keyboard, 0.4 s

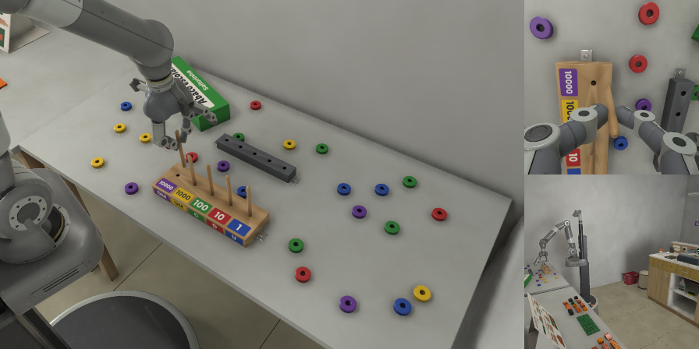R -222 733 806, 5 100 7, 58 -9 81, 4, tips 0 -15 175, 30 101 174, 0 13 177, -30 101 174. Base. Camera 880, -1 73 68, 100 2 0

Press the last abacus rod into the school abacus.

> a15 f1 s16 x4 index 0 -7 4 ring 0 -7 4
